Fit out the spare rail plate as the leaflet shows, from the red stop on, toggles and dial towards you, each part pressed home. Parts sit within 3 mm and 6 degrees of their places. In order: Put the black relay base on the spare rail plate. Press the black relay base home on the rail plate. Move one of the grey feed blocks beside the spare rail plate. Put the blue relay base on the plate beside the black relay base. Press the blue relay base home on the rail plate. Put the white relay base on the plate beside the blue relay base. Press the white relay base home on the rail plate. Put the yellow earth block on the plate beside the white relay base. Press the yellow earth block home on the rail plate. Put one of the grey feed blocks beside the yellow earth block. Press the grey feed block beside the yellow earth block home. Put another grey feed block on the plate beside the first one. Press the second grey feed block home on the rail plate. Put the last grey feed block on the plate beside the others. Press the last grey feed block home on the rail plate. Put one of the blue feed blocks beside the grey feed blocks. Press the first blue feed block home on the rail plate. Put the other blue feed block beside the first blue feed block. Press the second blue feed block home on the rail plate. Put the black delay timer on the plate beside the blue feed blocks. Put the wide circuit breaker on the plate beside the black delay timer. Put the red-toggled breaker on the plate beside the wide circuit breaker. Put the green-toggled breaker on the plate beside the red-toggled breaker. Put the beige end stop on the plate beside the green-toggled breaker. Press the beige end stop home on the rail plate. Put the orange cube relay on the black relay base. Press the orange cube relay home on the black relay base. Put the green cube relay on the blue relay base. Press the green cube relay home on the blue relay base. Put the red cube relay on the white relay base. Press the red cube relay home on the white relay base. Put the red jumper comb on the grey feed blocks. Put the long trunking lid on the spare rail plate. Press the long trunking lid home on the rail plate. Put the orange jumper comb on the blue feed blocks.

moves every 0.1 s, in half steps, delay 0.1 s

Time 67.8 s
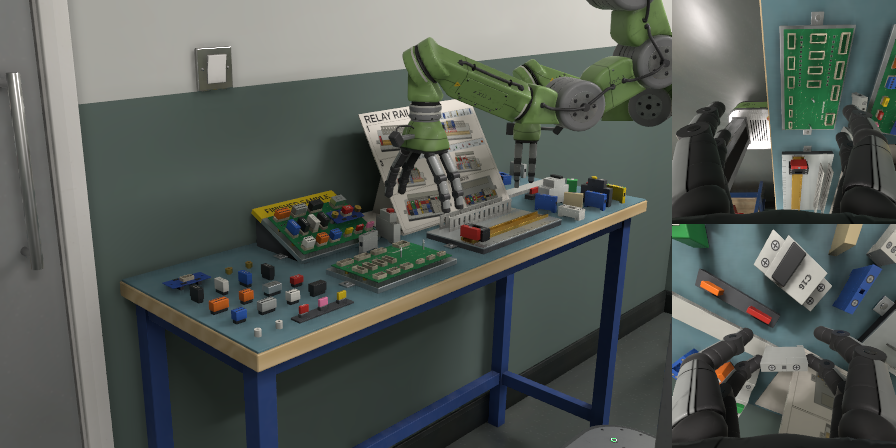C517 R624614743501600501478501402067t518458647i518541646m482532647r482467647e688563704 L542592605500600500434500575126t518574647i518426647m482426647r482574647e615550620

R489504427499474501500
R493510444497480500500
R496522463499486499500
R498532482
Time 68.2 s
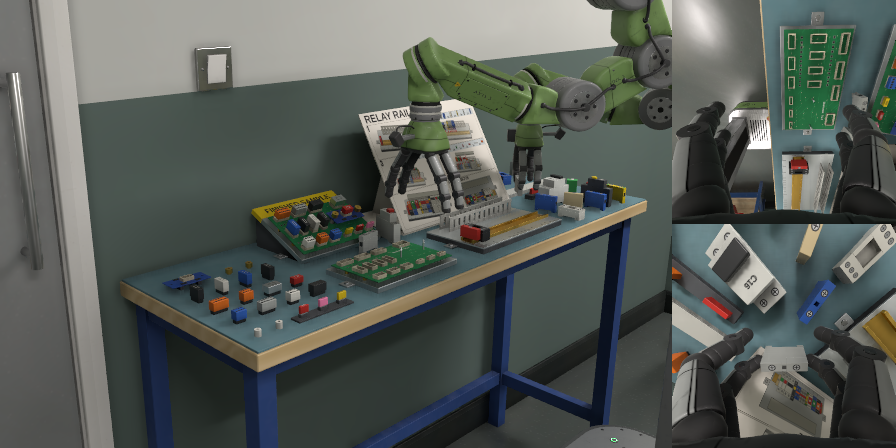C517 R622616729501600501495501400067t518458647i518541646m482532647r482467647e691564699 L542592604500600500434500575126t518574647i518426647m482426647r482574647e615550620

R501530493499498501500
R504522498
R504510501
hold
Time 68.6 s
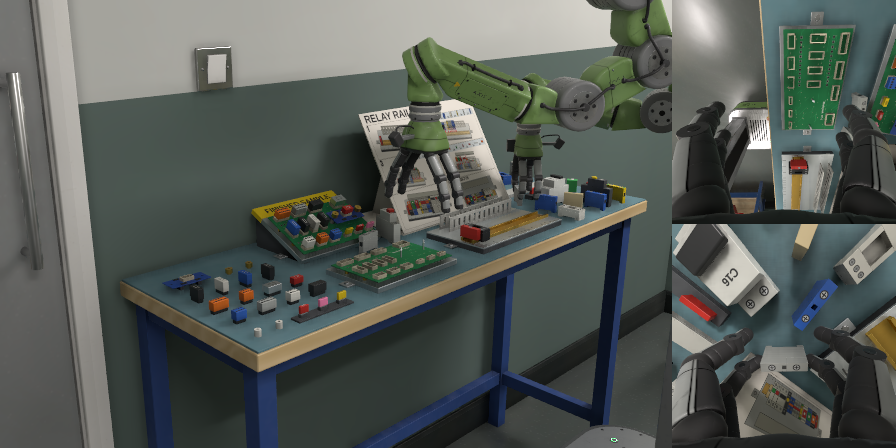C517 R622621728501600500497500400067t518458647i518541646m482532647r482467647e692565698 L542592605500600500434500575126t518574647i518426647m482426647r482574647e615550620

hold
hold
R503504500
R503508500501500499500
R503510500
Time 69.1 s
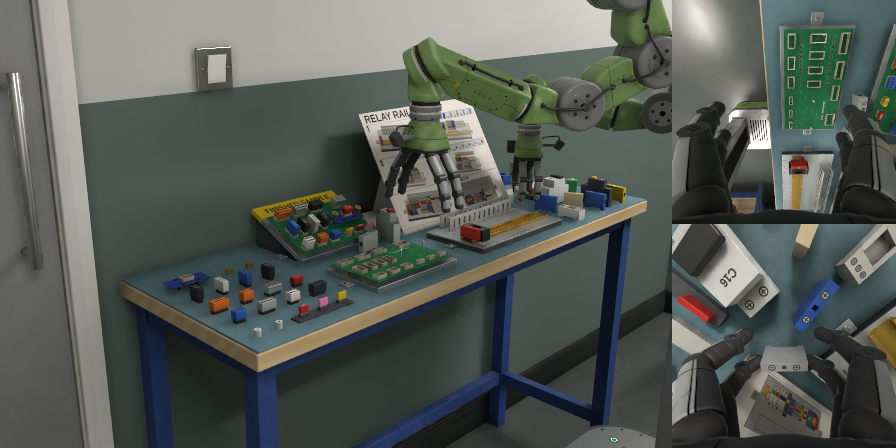C517 R622622728501600500497500400067t518458647i518541646m482532647r482467647e692566698 L542592605500600500434500575126t518574647i518426647m482426647r482574647e615550620

R503508500
R503506500
hold
hold
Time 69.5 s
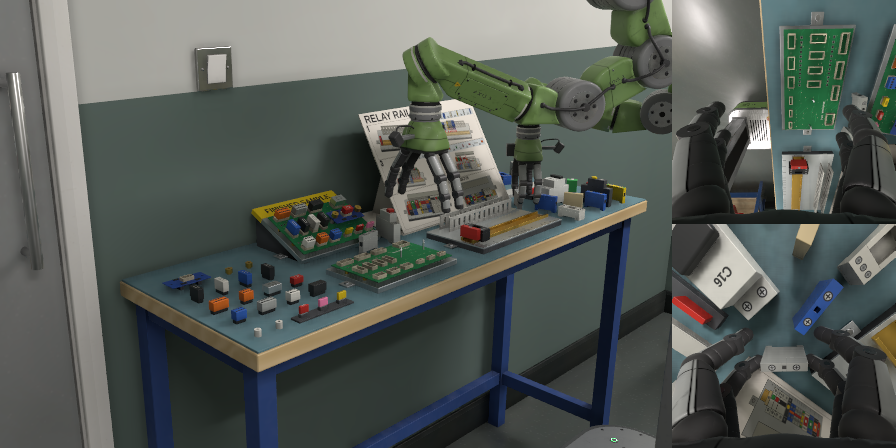C517 R622624728502600501497501400067t518458647i518541646m482532647r482467647e692566698 L542592605500600500434500575126t518574647i518426647m482426647r482574647e615550620

hold
Rm500513500r500487500
Rm500515500r500486500
Rm500515500r500484500
Rm500508499r500493499
Rm500499499r500501499
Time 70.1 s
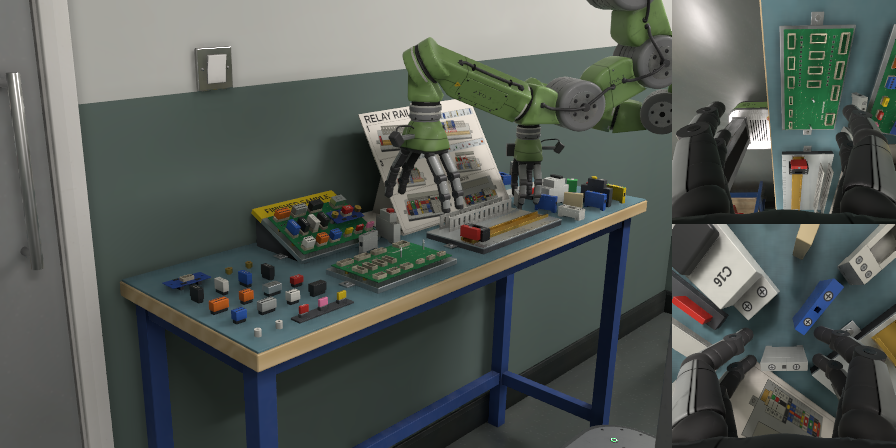C517 R622624728502600501497501400067t518458647i518541646m482545647r482455648e692566698 L542592605500600500434500575126t518574647i518426647m482426647r482574647e615550620

Rm500496500r500504500
Rm500496500r500504500
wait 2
R503490500t500496500i500504500m500502500r500498500
R503480500
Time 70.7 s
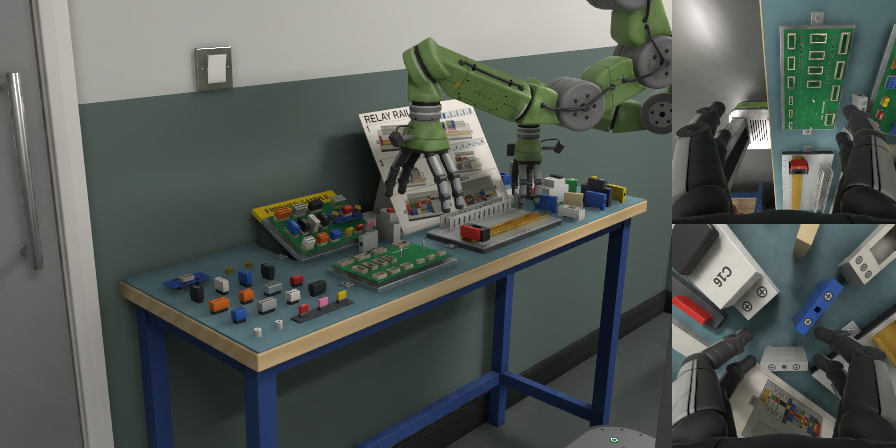C517 R622624728502600501497501400067t518458647i518542646m482543647r482457647e692566698 L542592605500600500434500575126t518574647i518426647m482426647r482574647e615550620

R501468501
R501464501
R502464513500498500500e493480504 Le500502500
R505470530500496500500
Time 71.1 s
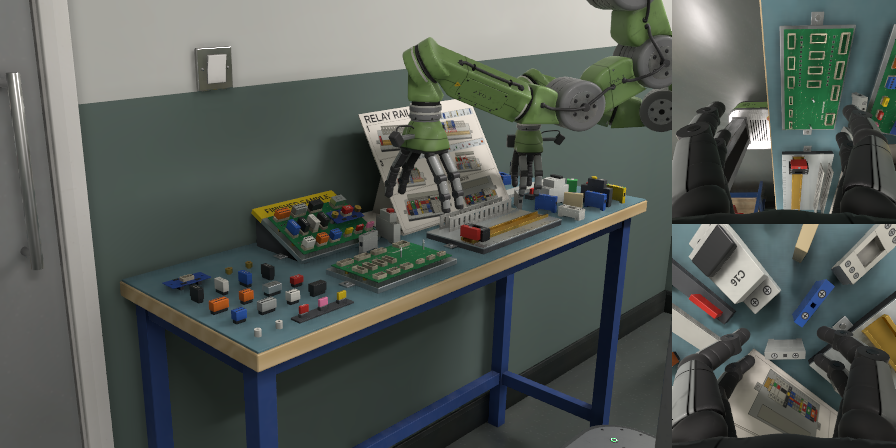C517 R622617728502600501497501400074t518455647i518545646m482545647r482455647e691565698 L542592605500600500434500575126t518574647i518426647m482426647r482574647e615550620

R507480559500490500500
R507490586500486500500
R509494610500484500500
R510498624501482501500
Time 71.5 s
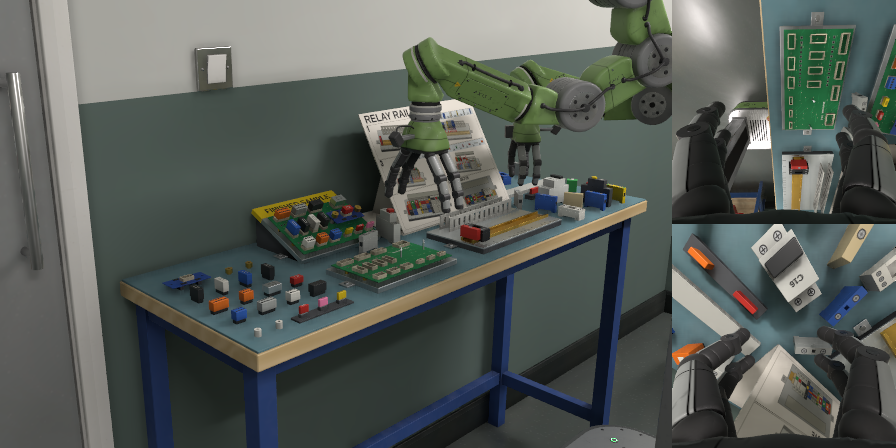C517 R622614742501600501505500400075t518455647i518545646m482545647r482455647e688561702 L542592604500600500434500575126t518574647i518426647m482426647r482574647e614550620

R511500628501480501500
R511498628501478501500
R511496628501478501500
R510500627501480501500
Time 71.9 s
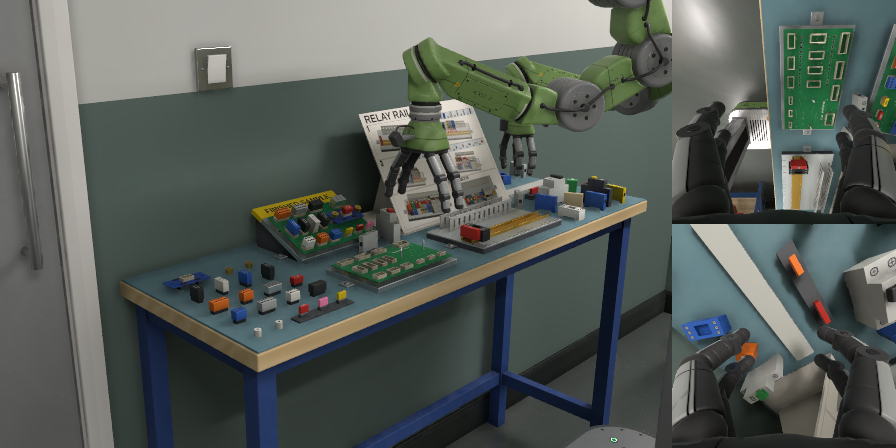C517 R624614768501600500519500402075t518455647i518545646m482545647r482455647e681557714 L542592605500600500434500575126t518574647i518426647m482426647r482574647e615550620

R508510617501482501500
R509520602501484501500
R508524573501488501500
R504520545501494501500
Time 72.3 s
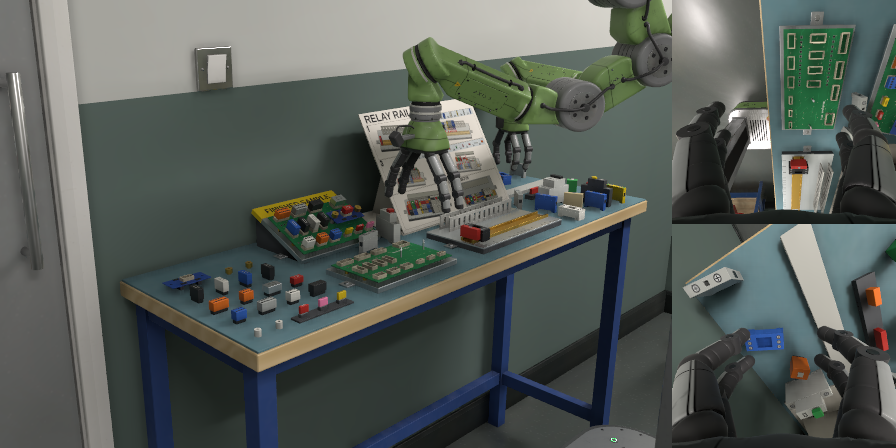C517 R626617791501600500531499405075t518455647i518545646m482545647r482455647e674551730 L542592605500600500434500575126t518574647i518426647m482426647r482574647e615550620

R502512518
hold
hold
R501498499
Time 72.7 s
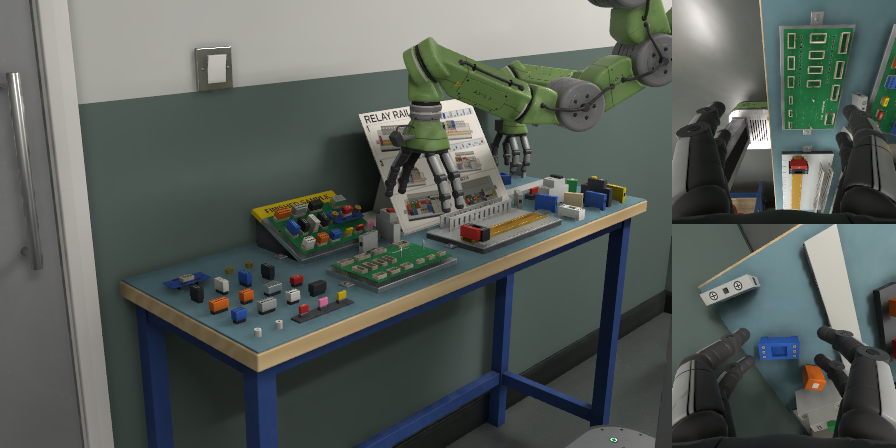C517 R626619795500600500533500405075t518455647i518545646m482545647r482455647e673549734 L542592605500600500434500575126t518574647i518426647m482426647r482574647e615550620

R501500501
R502506507500498500500
R502512510
R503520508
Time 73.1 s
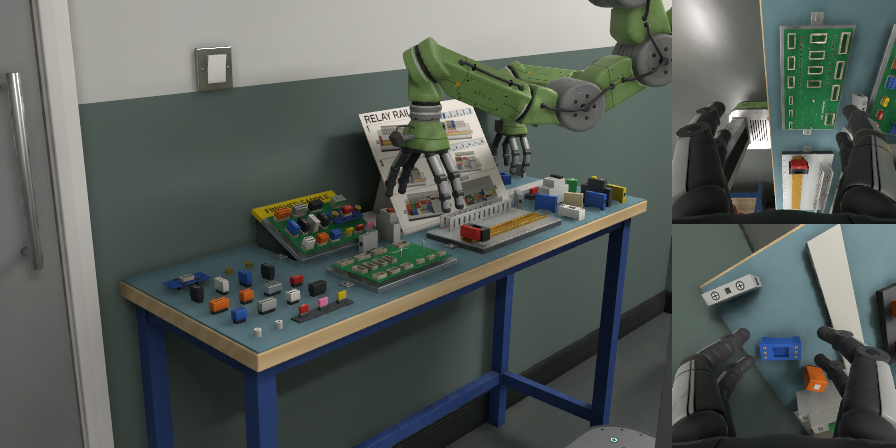C517 R626620796500600500533500406075t518455647i518545646m482545647r482455647e673549735 L542592605500600500434500575126t518574647i518426647m482426647r482574647e615550620

R503526506
R503524503
R501520499
R503514497
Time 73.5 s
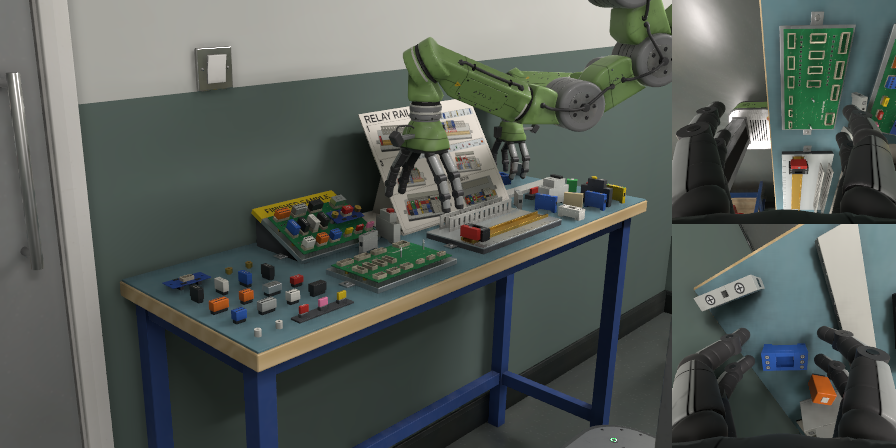C517 R626625797500600500533500406075t518455647i518545646m482545647r482455647e672549737 L542592605500600500434500575126t518574647i518426647m482426647r482574647e615550620

R501510499
hold
hold
R503498500
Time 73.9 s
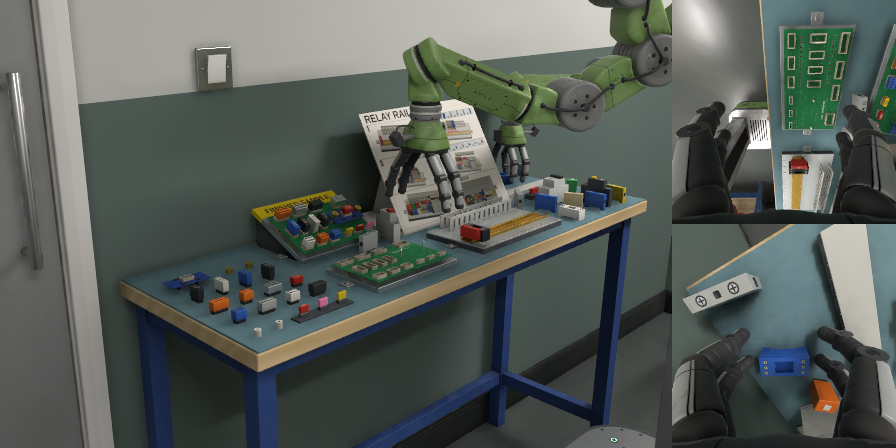C517 R626627797500600500533500406075t518455647i518545646m482545647r482455647e672549737 L542592605500600500434500575126t518574647i518426647m482426647r482574647e615550620

hold
Rm500491500r500509500
Rm500488500r500512500
Rm500489500
hold
Rm500495500r500505499
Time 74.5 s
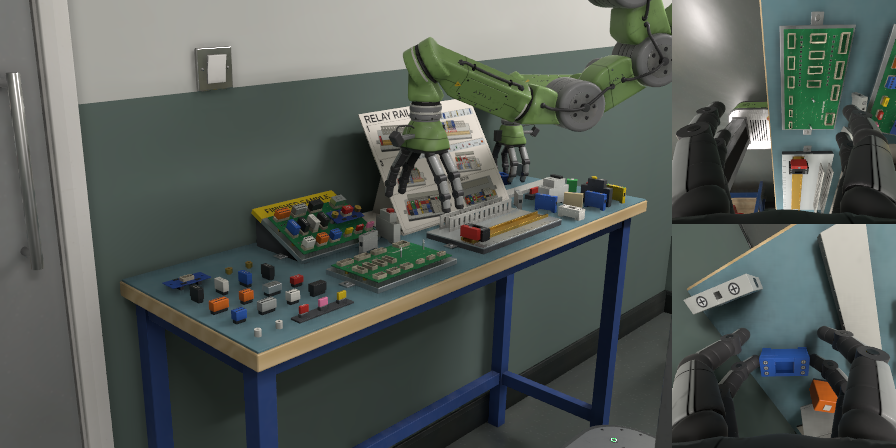C517 R626627797500600500533500406075t518454647i518545646m482536647r482464647e672549737 L542592605500600500434500575126t518574647i518426647m482426647r482574647e615550620

Rm500493499r500507499
Rm500490499r500510498
Rm500488498r500512498
Rm500486498r500514497
Rm500485497r500515497
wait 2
R501486496
R501472490500498500500
R501448473
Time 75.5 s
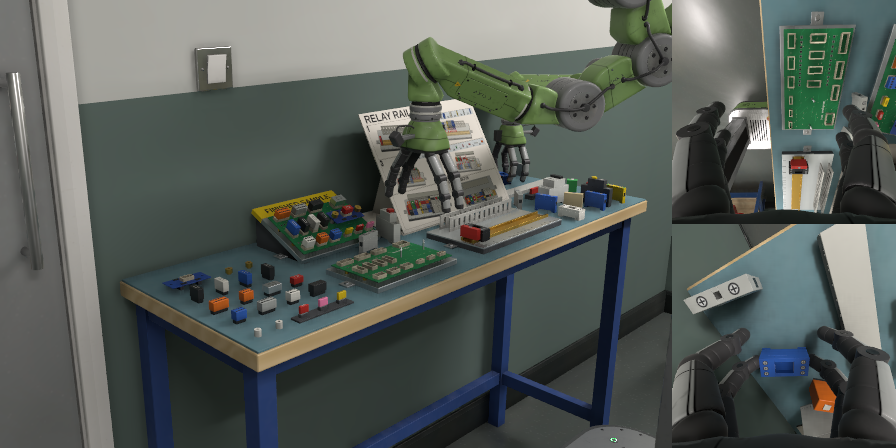C517 R626626797500600500533500406075t518454647i518545646m482534647r482465647e672550736 L542592605500600500434500575126t518574647i518426647m482426647r482574647e615550620

R499426452500496500500
R496408422500492500500
R494406398500490500500
R494420381499490499500
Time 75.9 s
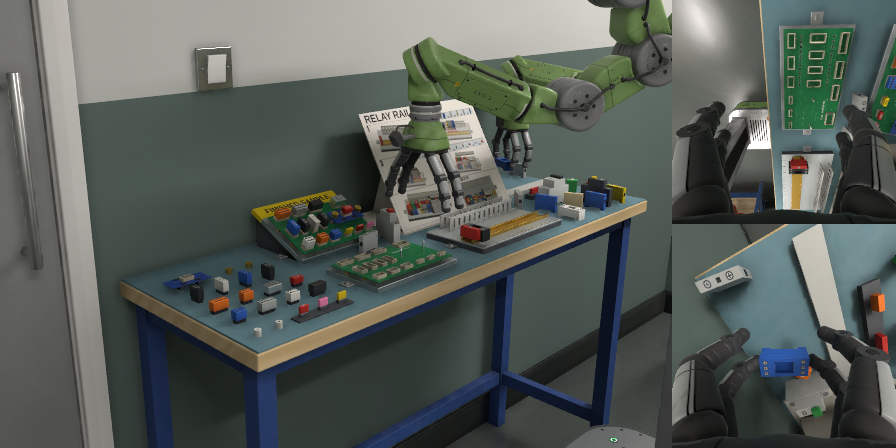C517 R625612788500600501536501407075t518454647i518545646m482534647r482465647e675551728 L542592605500600500434500575126t518574647i518426647m482426647r482574647e615550620

R492442377499490499500
R488470376496490499500
R485490376496490499500
R483498377497490500500
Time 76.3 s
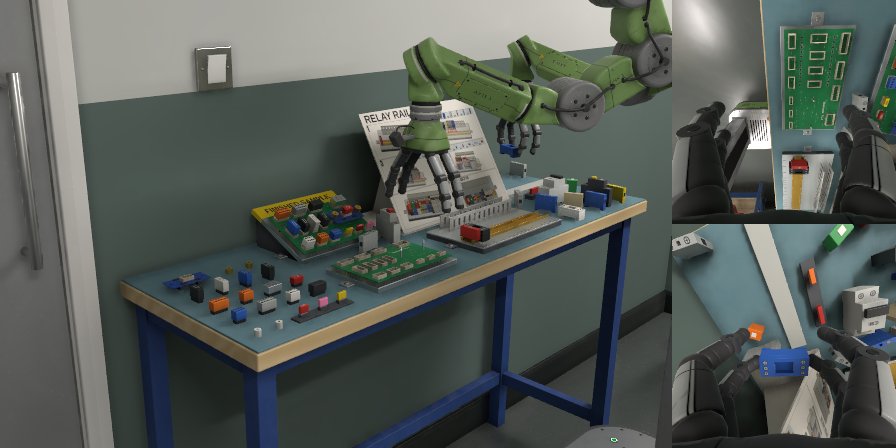C517 R623600764500600501543502410075t518454647i518545646m482534647r482465647e681552714 L542592604500600500434500575126t518574647i518426647m482426647r482574647e615550620

R481500378499490499500
R478500378499490499500
R475500381499488499500
R472500381497488500500
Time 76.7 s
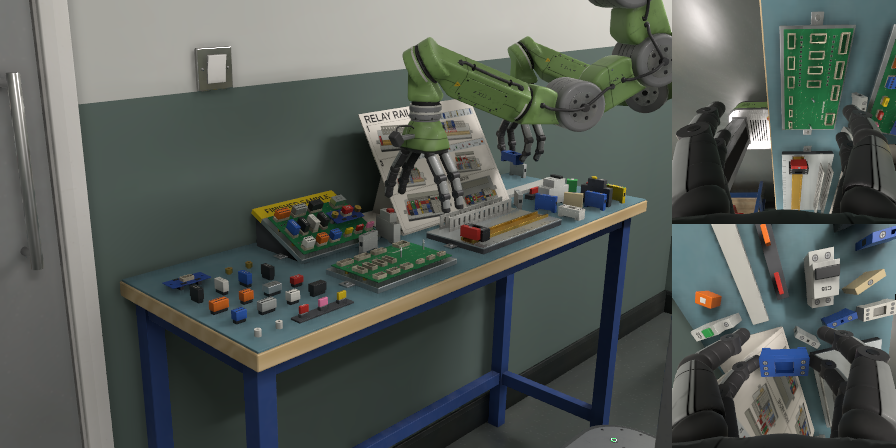C517 R619600739500600501549501413075t518454647i518545646m482534647r482465647e685555703 L542592605500600500434500575126t518574647i518426647m482426647r482574647e615550620

R468502382497490500500
R464502384497490500500
R461500384497490500500
R458500387499490501500
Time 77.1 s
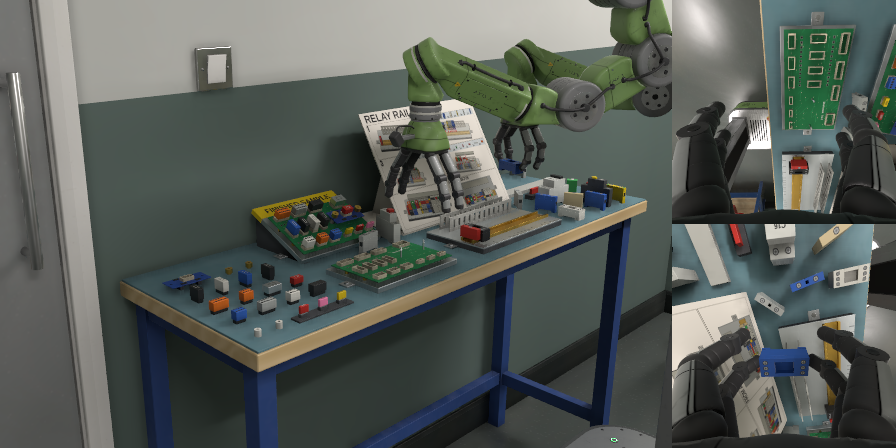C517 R612600715501600501555501417075t518454647i518545646m482534647r482465647e684556697 L542592604500600500434500575126t518574647i518426647m482426647r482574647e615550620

R455504387499490501500
R453516387499490501500e458496472 Le500502500
R448528386497490500500
R447548387499490501500
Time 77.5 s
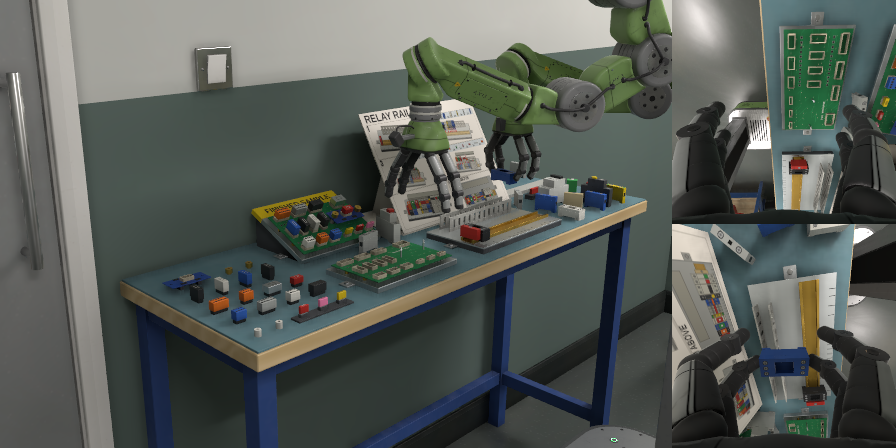C517 R602601692501600501561501421075t518454647i518545646m482534647r482465647e677556692 L542592605500600500434500575126t518574647i518426647m482426647r482574647e615550620

R446562391499490501500
R450566401499490501500
R456558415497492503500
R470544439497494503500
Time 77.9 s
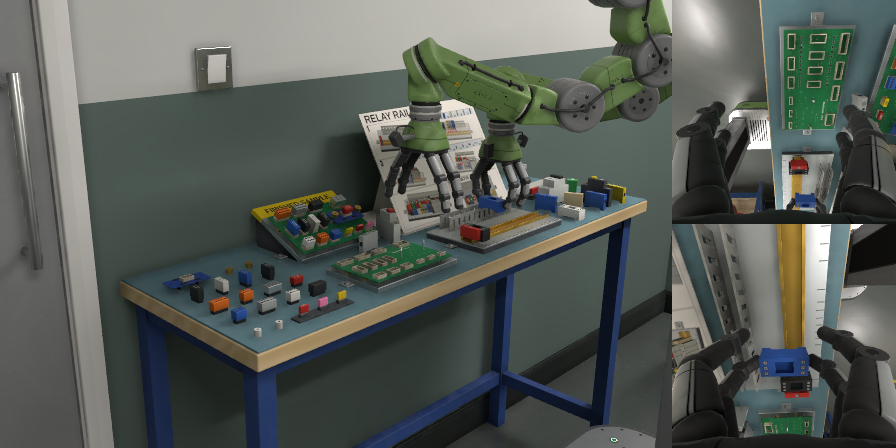C517 R591613670502600501566500425075t518454647i518545646m482534647r482465647e666556684 L542592604500600500434500575126t518574647i518426647m482426647r482574647e615550620

R482526461
R492512482
R500504494499498501500
hold
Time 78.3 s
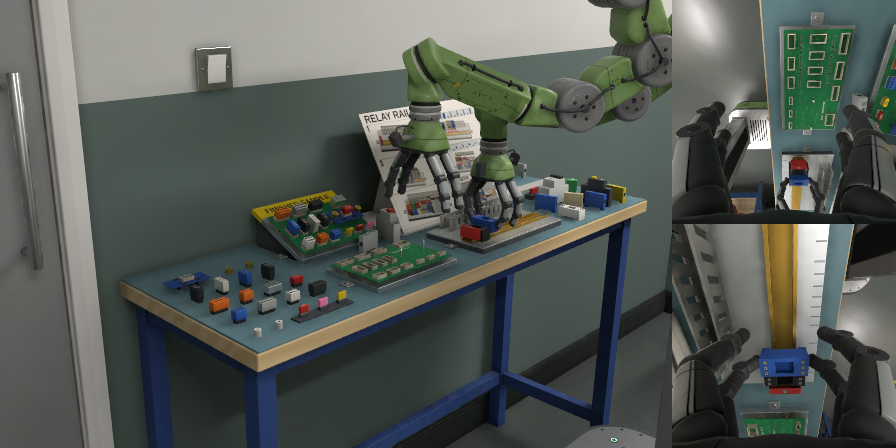C517 R586619660501600501568500427075t518454647i518545646m482534647r482465647e660555680 L542592604500600500434500575126t518574647i518426647m482426647r482574647e615550620

hold
R500502500
R499506499500502503500
R500508497
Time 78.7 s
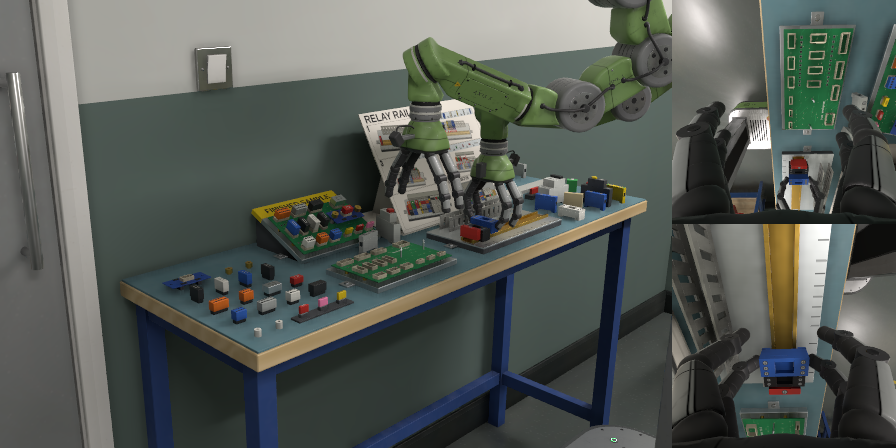C517 R586620660501600500569500428075t518454647i518545646m482534647r482465647e660555680 L542592605500600500434500575126t518574647i518426647m482426647r482574647e615550620

R501508499
R503506500
R503504500
R503504500
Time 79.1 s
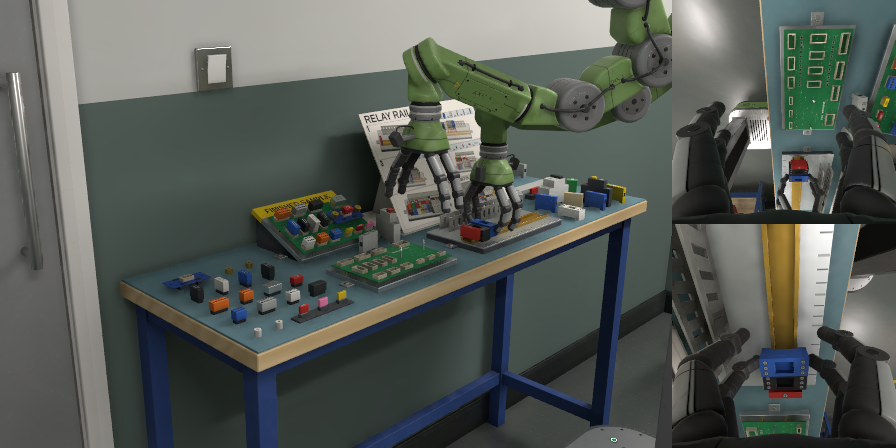C517 R586622660500600501568500427075t518454647i518545646m482534647r482465647e661556680 L542592604500600500434500575126t518574647i518426647m482426647r482574647e615550620

hold
hold
R503500500
hold
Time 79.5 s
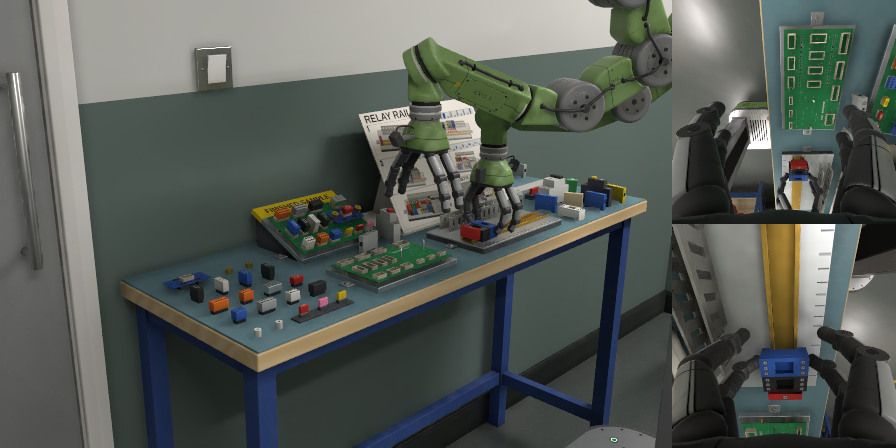C517 R586622660500600500568501427075t518454647i518545646m482534647r482465646e661556680 L542592604500600500434500575126t518574647i518426647m482426647r482574647e615550620

hold
Rm500514500r500487500
Rm500515500r500485500
Rm500515500r500485500
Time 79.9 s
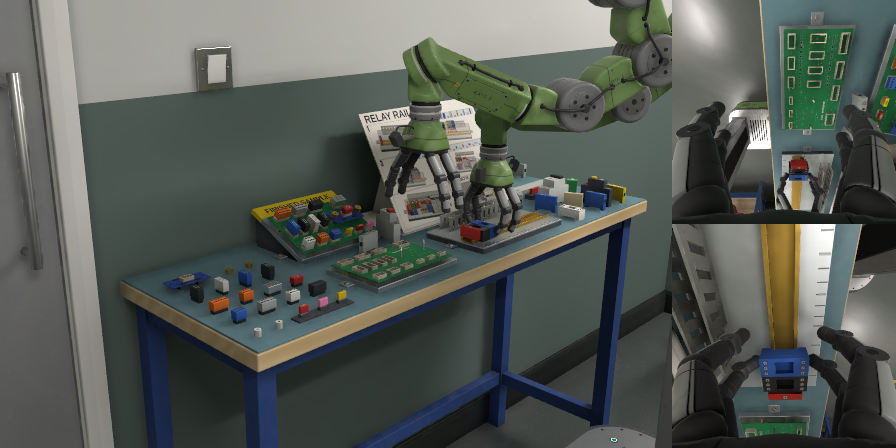C517 R586623660500600500568501427075t518454647i518545646m482539647r482461647e660556680 L542592605500600500434500575126t518574647i518426647m482426647r482574647e615550620

Rm500507500r500494500
Rm500499500r500502500
Rm500496500r500504500
Rm500496500r500504500
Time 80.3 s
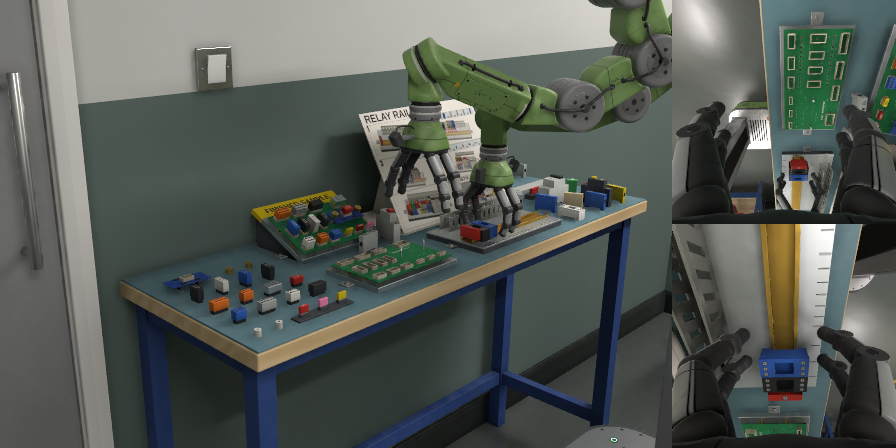C517 R586623660500600501568501427075t518454647i518545646m482548647r482453647e660556680 L542592605500600500434500575126t518574647i518426647m482426647r482574647e615550620

Rm500497500
hold
hold
R503472500t500505500i500494500m500495500r500505500
R503448500t500510500i500489500m500490500r500511500
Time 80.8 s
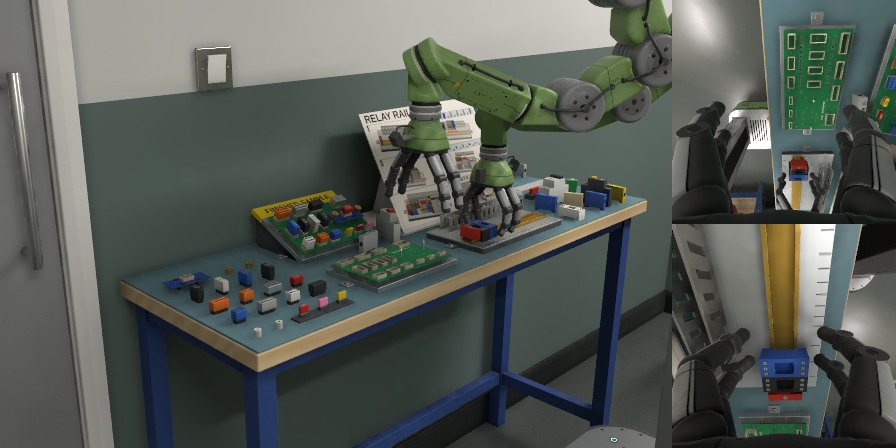C517 R586622660500600501568500427075t518455647i518545646m482544647r482456647e660556680 L542592605500600500434500575126t518574647i518426647m482426647r482574647e615550620

R501456501t500512500i500488500m500488500r500512500
Rt500512500i500488500m500488500r500512500
R501498499t500512500i500488500m500488500r500512500
Rt500505500i500495500m500495500r500504500
